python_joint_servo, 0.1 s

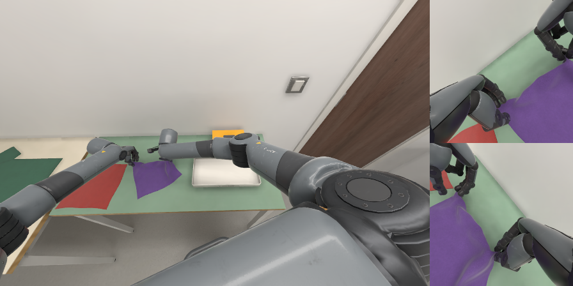R joints 57 12 -77 55 44 -53 63, 631 47 56, -25 6 -97, 97 9 -24, 0, tips 17 35 123, 24 50 125, 6 46 124, -14 43 56. L joints 52 44 -73 67 65 -40 21, 669 233 67, -19 5 -98, -93 31 20, 21, tips 17 -28 124, 25 -65 125, 6 -65 125, -13 -40 66. Torso joints 770. Base. Camera 122 -28 739, 59 -23 -78, -36 -93 0
right.servo_j([1.000, 0.210, -1.350, 0.968, 0.775, -0.918, 1.107])
right.gripper.move(0.000)
right.move_thumb(0.017, 0.035, 0.123)
right.move_index(0.024, 0.050, 0.125)
right.move_middle(0.006, 0.046, 0.124)
right.move_ring(-0.014, 0.043, 0.056)
left.servo_j([0.912, 0.770, -1.281, 1.162, 1.141, -0.706, 0.370])
left.gripper.move(0.021)
left.move_thumb(0.017, -0.028, 0.124)
left.move_index(0.025, -0.065, 0.125)
left.move_middle(0.006, -0.065, 0.125)
left.move_ring(-0.013, -0.040, 0.066)
torso.move(0.770)
base.move(0.000, 0.000, 0.000)

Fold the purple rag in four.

right.servo_j([1.000, 0.209, -1.350, 0.965, 0.776, -0.916, 1.105])
right.move_thumb(0.021, 0.064, 0.110)
right.move_index(0.023, 0.033, 0.117)
right.move_middle(0.006, 0.034, 0.116)
right.move_ring(-0.013, 0.043, 0.056)
left.servo_j([0.805, 0.875, -1.270, 1.374, 0.829, -0.679, 0.745])
left.gripper.move(0.024)
left.move_thumb(0.017, -0.026, 0.123)
left.move_index(0.025, -0.067, 0.125)
left.move_middle(0.006, -0.067, 0.124)
